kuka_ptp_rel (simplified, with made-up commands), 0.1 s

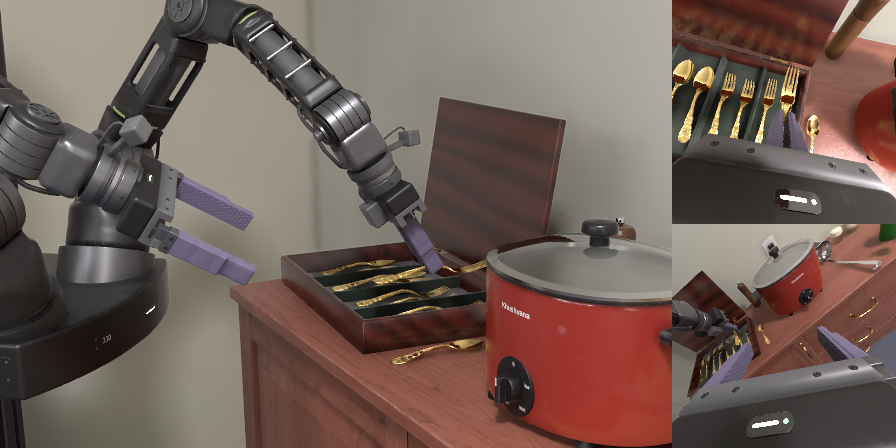R joints 9 -21 -18 138 52 36 96, 461 -254 226, 73 45 -51, 34 -89 -30, 110. L joints -31 35 -11 97 127 -50 90, 615 119 113, 42 30 -86, 59 -81 0, 6. Torso joints 540. Camera 877 -1301 498, -27 94 -22, 96 27 -3

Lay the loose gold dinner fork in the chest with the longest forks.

L: PTP_REL {A1 0.11, A2 -0.03, A3 -0.29, A4 0.79, A5 -0.51, A6 0.75, A7 0.56}
L: GRIP(0.3)
